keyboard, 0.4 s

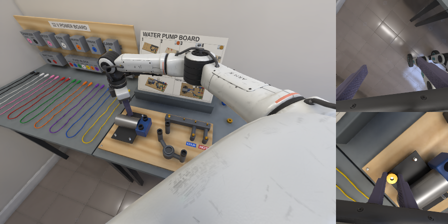R -198 460 405, 0 100 0, 44 0 -90, 26. L -502 241 -103, 0 100 0, 83 0 56, 128. Base. Head -34 49. Camera 510, 0 76 66, 100 0 0

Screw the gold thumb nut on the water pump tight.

R> e20 z15
